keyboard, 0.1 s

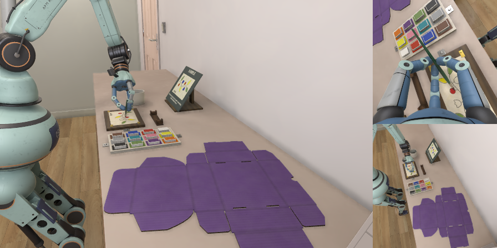R -234 335 1085, 20 75 -63, -65 58 49, 10, tips 0 -13 146, 10 6 145, -11 7 146. Base. Camera 418, 0 35 94, 100 0 0

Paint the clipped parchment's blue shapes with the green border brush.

> d1 r1 x10
